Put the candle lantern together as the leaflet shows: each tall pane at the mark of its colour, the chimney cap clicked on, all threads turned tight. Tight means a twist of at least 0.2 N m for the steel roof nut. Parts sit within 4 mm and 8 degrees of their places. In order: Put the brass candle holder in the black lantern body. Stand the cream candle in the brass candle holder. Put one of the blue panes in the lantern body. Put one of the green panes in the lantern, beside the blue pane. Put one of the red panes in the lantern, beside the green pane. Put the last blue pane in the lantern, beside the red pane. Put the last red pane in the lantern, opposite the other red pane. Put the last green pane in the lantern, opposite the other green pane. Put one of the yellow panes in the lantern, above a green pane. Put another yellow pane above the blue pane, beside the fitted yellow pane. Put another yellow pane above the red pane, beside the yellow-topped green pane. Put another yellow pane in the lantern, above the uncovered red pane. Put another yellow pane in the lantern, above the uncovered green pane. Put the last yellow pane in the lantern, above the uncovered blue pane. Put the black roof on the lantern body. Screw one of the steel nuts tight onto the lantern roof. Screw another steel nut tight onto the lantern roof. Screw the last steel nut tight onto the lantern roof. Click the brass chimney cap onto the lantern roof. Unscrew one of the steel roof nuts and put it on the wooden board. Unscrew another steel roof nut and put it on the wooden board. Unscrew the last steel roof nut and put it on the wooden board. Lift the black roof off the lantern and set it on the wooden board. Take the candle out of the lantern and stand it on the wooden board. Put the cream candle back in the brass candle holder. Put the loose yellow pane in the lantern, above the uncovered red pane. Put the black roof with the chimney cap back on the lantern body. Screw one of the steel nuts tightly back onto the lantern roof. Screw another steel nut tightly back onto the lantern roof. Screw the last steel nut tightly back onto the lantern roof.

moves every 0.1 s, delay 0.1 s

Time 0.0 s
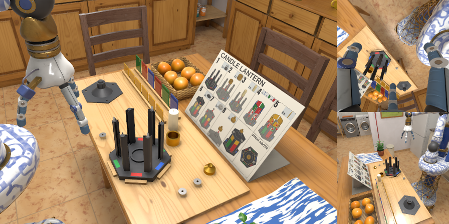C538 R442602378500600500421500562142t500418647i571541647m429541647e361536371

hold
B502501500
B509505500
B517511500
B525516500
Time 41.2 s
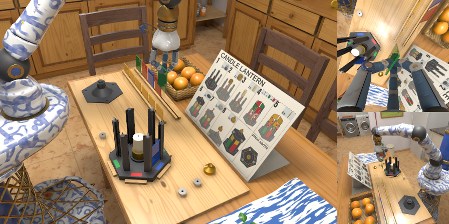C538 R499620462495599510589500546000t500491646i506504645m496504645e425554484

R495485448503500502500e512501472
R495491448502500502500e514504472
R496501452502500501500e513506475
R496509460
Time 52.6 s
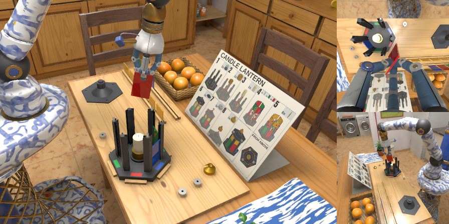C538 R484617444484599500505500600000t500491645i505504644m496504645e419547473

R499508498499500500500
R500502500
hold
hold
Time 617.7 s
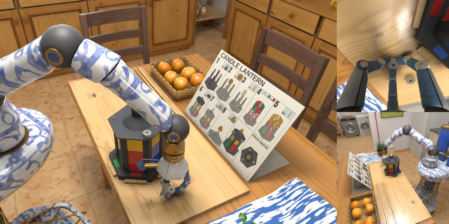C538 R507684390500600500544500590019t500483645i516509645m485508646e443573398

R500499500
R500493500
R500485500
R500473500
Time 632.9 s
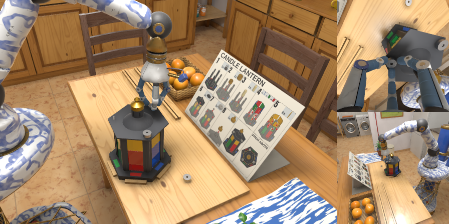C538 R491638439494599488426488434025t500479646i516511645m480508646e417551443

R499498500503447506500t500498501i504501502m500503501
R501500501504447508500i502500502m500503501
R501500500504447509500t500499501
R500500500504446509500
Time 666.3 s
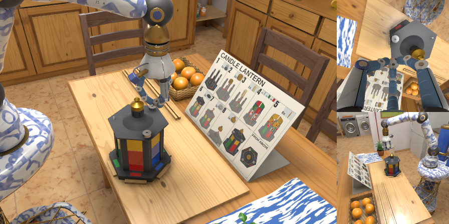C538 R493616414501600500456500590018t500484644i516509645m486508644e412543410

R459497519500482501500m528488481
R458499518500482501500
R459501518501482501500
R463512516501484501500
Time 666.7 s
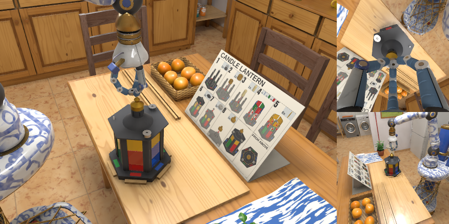C538 R475614422501600500433501575018t500484644i516508645m486508644e395536413

R469525514500486501500
R480535509500490501500
R492537504500495501500
R498530501
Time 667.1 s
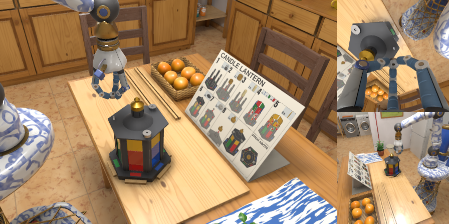C538 R462624428501600500419500559018t500484644i516508645m486508644e386534415

R499519500501499500500
R499509500
Rt501522486i468483475m528488482
hold
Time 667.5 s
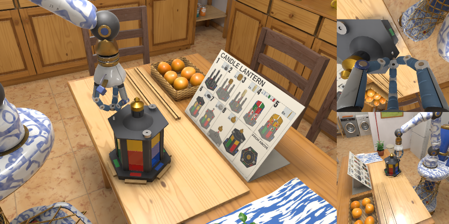C538 R461633428500600501418499557018t500484644i516508645m487508644e390535415

hold
hold
R500501499
R500503498499500500500
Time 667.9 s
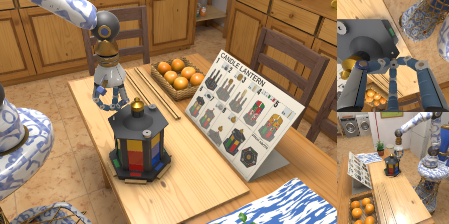C538 R461633428500600501418500557018t500485643i515510645m486509645e390535415

R500504497t501520488m529488480
R500504497
R500504497
R500504497499500499500
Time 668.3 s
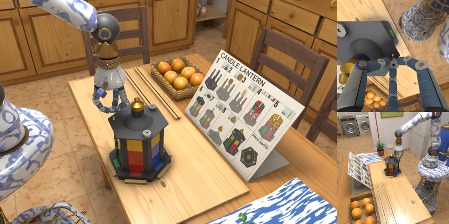C538 R461635427500600500418500557018t500485643i515510645m486509645e391535415

R500504497
R500504498
R500505499
R500506499
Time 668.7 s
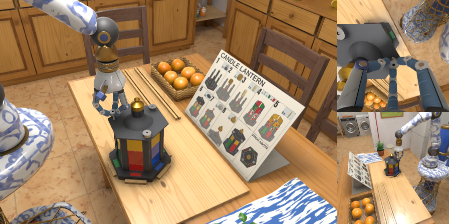C538 R461637425501600499418501557018t500485643i515510645m486509645e391535415

R500506500
R500505500
R500503500
hold
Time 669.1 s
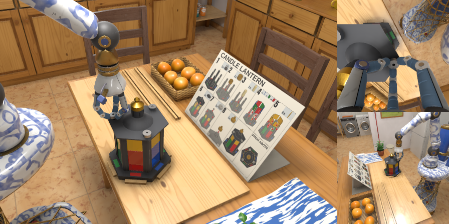C538 R462640425501600499418501557018t500485643i515510645m486509645e392535414

hold
R500500500500504499500
R500500500500523497500t501520488i469480474m529489480
R500499500501544495500
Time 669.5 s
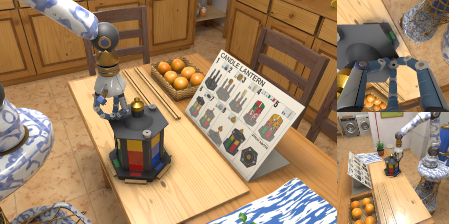C538 R462640425501600499419502559018t500485643i515510645m486509645e392535415

R499499499502552494500t501520488i470481475
R499499499503554493500
R499499500504554493500
R499499500506553494500t501520488i467482474m528488481
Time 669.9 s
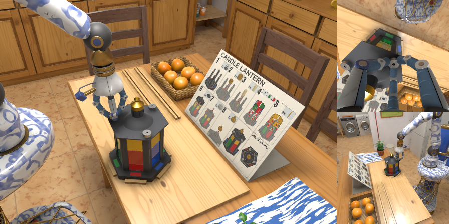C538 R461640425510600499481503598018t500485643i517509645m487510644e388534416

R500500500507553496500
R500500500507554498500t501520488i468483475m527488482
R501499500507554499500
R501500500508554499500
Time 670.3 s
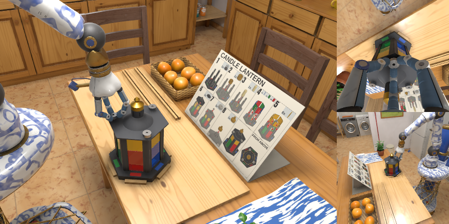C538 R461640425515599498558493581018t500484643i517509645m487510644e385534416

R501500500508553499500
R501500500508553499500
R501500500507554499500t501520488i467483474
R501500500507554499500
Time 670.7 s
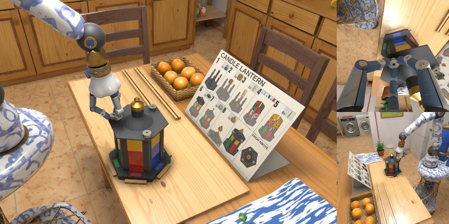C538 R461640425514599499598486511018t500484643i517509645m487510644e385534416

R501500500508553499500t501520488
R501500500508553498500t501520488i466483473
R502500500507554498500t501520489m526488482
R502499500507554499500t501520488
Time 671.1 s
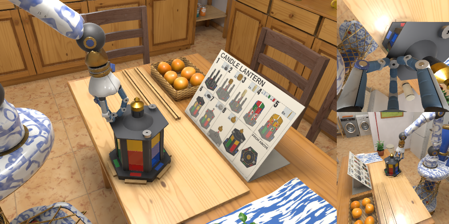C538 R461640425514599499575488434018t500484643i516509645m487509644e385534416

R502500499508553499500t501520488i465482471m527488482
R502500499508553498500t501520488
R501500499507554499500t501520488m527489482
R501500499507554499500t501520488
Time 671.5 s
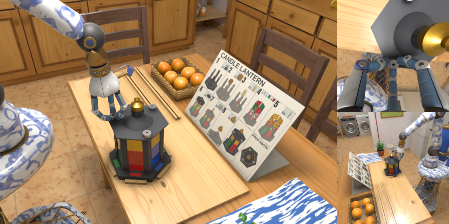C538 R461640425515599499502499400018t500484643i516509645m486508644e385534416

R501500499507554499500t501520488
R501500499507550499500t501520488
R501500499504531499500t501520488i466482472
Rt501520488i467482473
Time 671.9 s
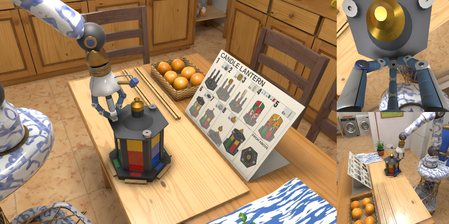C538 R461640426514599499430509429018t500484643i515509644m486509644e385534416

Rt501520488
R501500498t501520488
Rt501520488i467482472
Rt501520488i466481471
Rt501520488i466481472m527490483e499500504
Rt501520488i467482473
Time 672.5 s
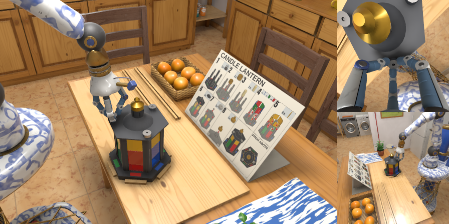C538 R461640426514599499424510436018t500484643i515509644m486509644e385534416

Rt501520488
Rt501520488
R501499498499500499500t501520488i467481472e499500504
Rt501520488e499500506
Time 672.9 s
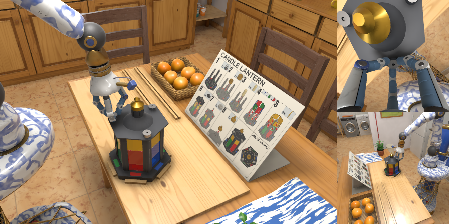C538 R461640426514599499424510436018t500484643i515510644m486508645e385534417

Rt501520488
Rt501520488i468481473
R501499498t501520488i467481472e499500507
Rt501520488e498501511
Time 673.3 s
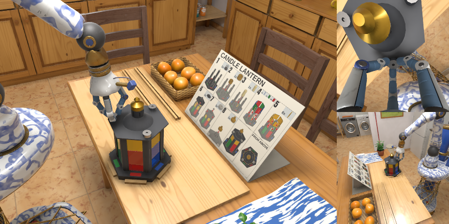C538 R461640426515599499423510437018t500484643i515509644m485508645e384534419

R501499498t501520488e498501514
Rt501520488i468481473m528491483e498502520
Rt501520488i467481472e498503528
R501498497t501520488i467480471e498506534
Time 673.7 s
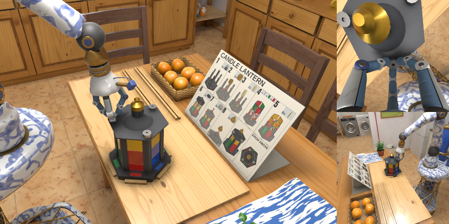C538 R461640426514599499423510436018t500484643i515509644m485508645e383535425

Rt501520488e499508538
R501498497499502499500t501517491i472484478m522490487e500511539
R501499497502521499500t500507497i488493494m510497496e501513539
R502499497505539498500t500500499i500501500m500501500
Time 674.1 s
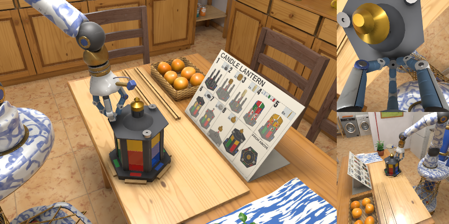C538 R461640426514599499423510437018t500483644i515509644m485508645e383538441

R502499498504530499500t500499500i501500500
R501499499501512500500
R500497499
R500495499500497500500
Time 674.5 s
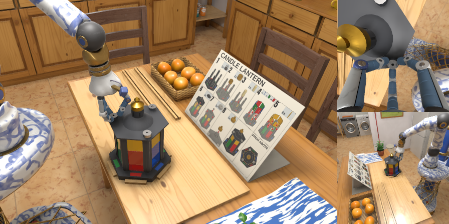C538 R461640425514599498405513473023t500482644i515510645m481509646e384542451

R501494499499478500500
R501494499498458501500t500502499m505499498
R501496499496449501500
R501498500493446501500t500496503i504501502m499501501e499488458
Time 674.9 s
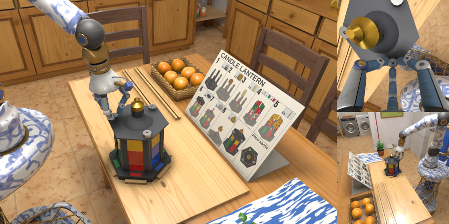C538 R461638425514599501418512444020t500482644i515510644m484509645e383539443

R500499501490446500500t500496503i501499501m500500501
R500499501489447499500t500495503i503501502m496502502
R500500501490447500500t500498501e499496475
R500500500491447501500e501498482
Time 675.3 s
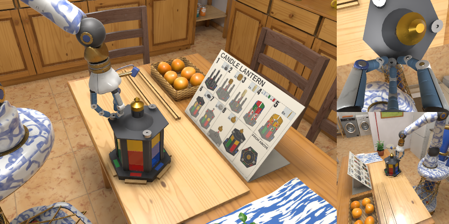C538 R461637425514599499486501401024t500479646i517510646m484510646e382535427

R500500500492448501500
R500500501492447502500e502499483
R500500500492447502500
R500500500493447502500
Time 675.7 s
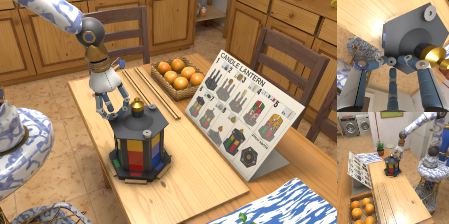C538 R461637425515599498563489423027t500478647i518511646m482511646e383534419

R499500500493447502500
R500500500492447501500
R500500500492447501500
R500500500492447502500
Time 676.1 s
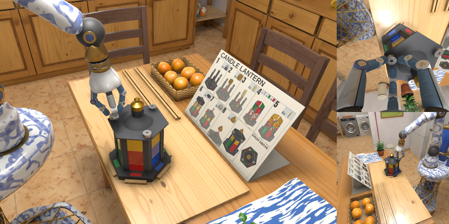C538 R461637425515599498599485495027t500478647i518511646m482511646e383534417

R500500500492447502500
R500500500492447501500
R500500500492446501500
R500500500492446502500
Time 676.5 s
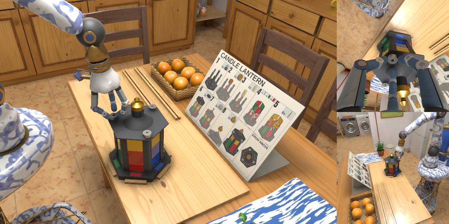C538 R461637425515599499571490570027t500478647i518511646m482511646e383534417

R500500500492447502500
R500499500492447501500
R500499500492447501500
R500500500492447502500
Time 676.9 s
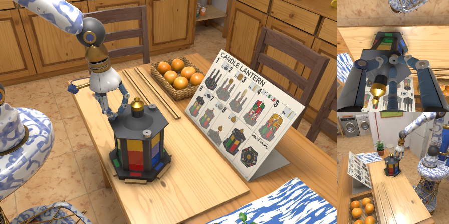C538 R461637425515599499497502600027t500478647i518511646m482511646e383534417

R500500500492447502500
R500500500492446501500
R500500500492446501500
R500500500492449501500
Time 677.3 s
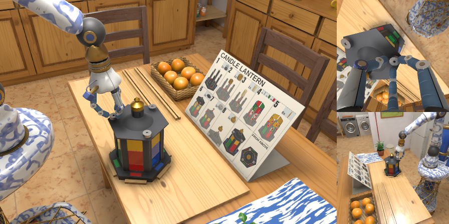C538 R461637425515599498425512565027t500478647i518511646m482511646e383534417

R500500500495467501500
hold
hold
hold
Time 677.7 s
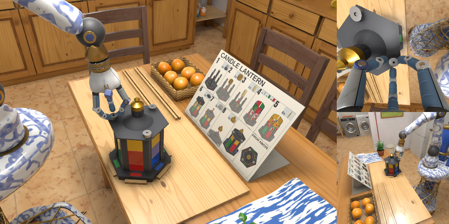C538 R461637425515599498403515520027t500478647i518511646m482511646e383534417

hold
R500505500
R500509500t500503500i498499500m502499500
R500508501t500503499i496498499m503498499
R500504500t500512494i485491492m515491492
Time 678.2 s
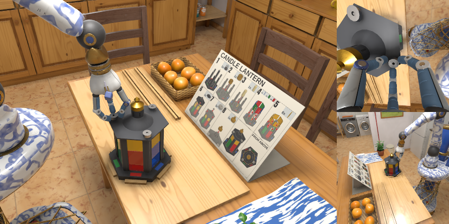C538 R461639425515599498403515521027t500479647i518511647m482511646e384534419

R500502500t500520489i474485483m526485483
R501501500501503500500t500520488i472484480m528484480
R501500500503522499500t500521488i470483478m529483479
R501500500506543498500t500522487i469483477m530482477
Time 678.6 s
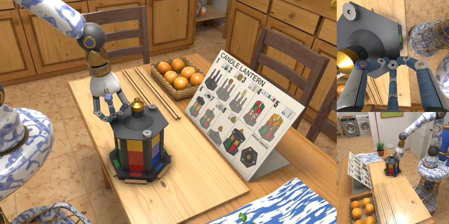C538 R461641425514599499404514523019t500484644i516509645m485510645e385534421

R501500500508552498500t500522487i468483476m530481476
R501500500508554498500
R501499500508555498500i468485476
R501499501508554498500i467491478m529479476e499500506
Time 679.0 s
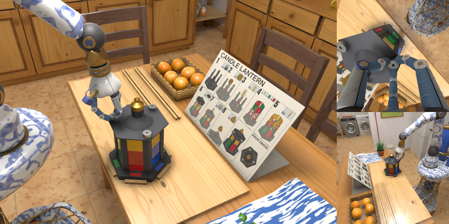C538 R461641425515599498443510582018t500485644i517503644m486511645e384534421

R501499501508554498500t500520488i467494479m528478477
R501499501509554498500i467496480m527477477
R502499501509554498500
R502499500508554498500t500519489i466497480m526477477e499503520
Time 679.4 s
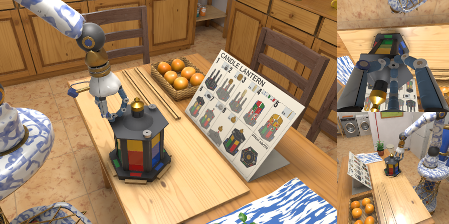C538 R461641425515599498521499598017t500485644i517502644m486512645e384534424

R503499500508555498500
R503499500508555498500i467497480m527477476
R503499499508554497500
R504499498508554497500e500511537
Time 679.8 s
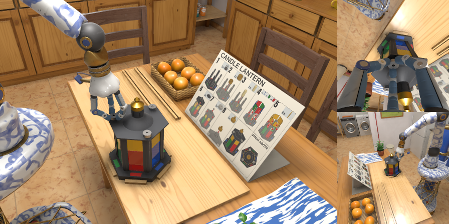C538 R460641426514599498586489550017t500485643i515505644m484509646e383536434

R504499497508555497500e503514539
R504499497507555497500t500518490i469494480m531480475e504515537
R503499496508554497500e505517535
R502500495508554498500t500519489i470492480m533482474
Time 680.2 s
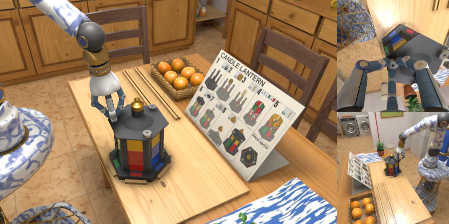C538 R461641427514599498594486470017t500485644i513508644m482507646e384542451

R501501495508554498500t500522487i478483482m533487477
R500501495507555498500
R499501496508555499500
R499502497508554499500
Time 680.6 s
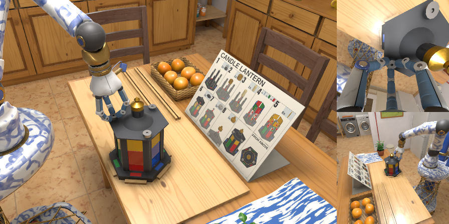C538 R462640426515599499542492409017t500482645i509508642m482505645e386551465

R500502497508554499500
R500502498508554499500t500524486i476486482m531485478e512528524
R500502498508554499500
R501503499508554499500t500514493i481490487m523486485
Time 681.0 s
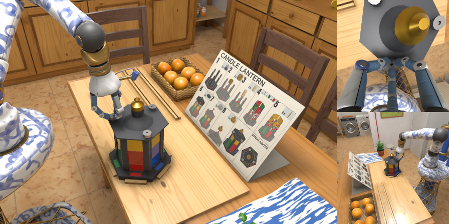C538 R461640425515599499462504407012t500487642i510506643m484508645e390562476

R502503499508554498500t500503499i492498496m507494496
R502503500507551498500t500496501i499502500m498499500
R503503500505532499500t500495501i501502500m497499500e510517509
R503502500502511500500i501503501
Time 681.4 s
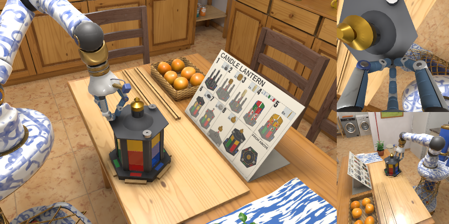C538 R461640425515599498408514463014t500487643i511505642m483510646e393572483

R502500500
R501497500500496501500t500497501
R501495500499477501500i502501501m501495499
R502494500498457501500t500500501
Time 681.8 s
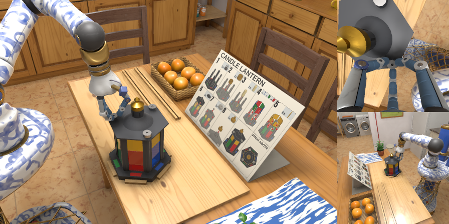C538 R461640425515599498406513470020t500482644i511508643m480511646e395573483

R501496500497449501500t500501500i501500500m502496499
R500499500494447501500t500497502i507503503m501501500e493475480
R500499500491446500500m500503501
R500499500490447500500m500504501
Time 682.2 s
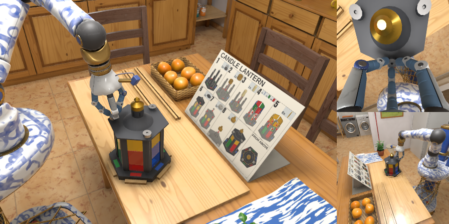C538 R462638425513599503449509414020t500482645i513508644m481507645e392561474

R500500501491447500500i502501501
R500500501492447500500e489480478
R500500500492447500500
R500499500492447501500
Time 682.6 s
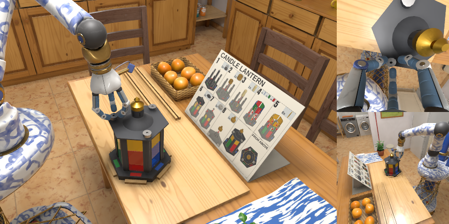C538 R462638425513599500528496404027t500478646i519511646m482511646e387551465

R500499500493447501500
R500500500493447501500
R500500501493446501500
R500500501493446501500
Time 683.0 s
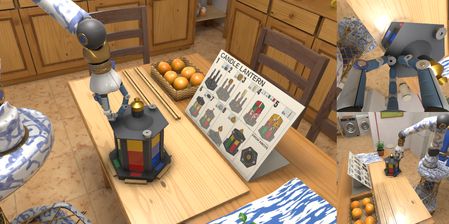C538 R462638425513599500589488456027t500478646i519511646m481511646e384542451

R500500500493447501500e497488466
R500500500493447500500
R500499501493447500500
R500499500493447501500
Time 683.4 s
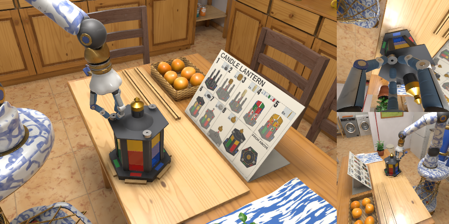C538 R462638425514599500592487537027t500478646i519511646m481511646e383536434

R500500500492447501500e502496476
R500500501492447501500
R500500501493448501500
R500500500493447501500
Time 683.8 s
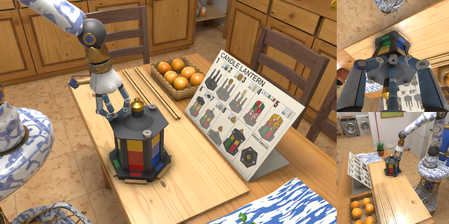C538 R462638425513599500535496594027t500478646i519511646m481511646e383534422

R500500500493447500500
R500500500493447500500
R500500500493447501500
R500501500493447501500
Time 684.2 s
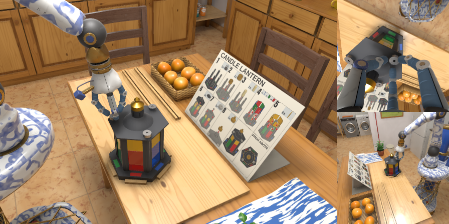C538 R462638425514599500456506589027t500478646i519511646m481511646e384534419

R500501500493446501500
R500500500493450500500
R500500500496470500500
R499500500499490500500
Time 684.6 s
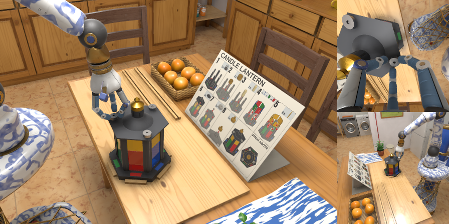C538 R462638425513599500405513530027t500478646i519511646m481511646e384534419

R500499500
hold
hold
hold
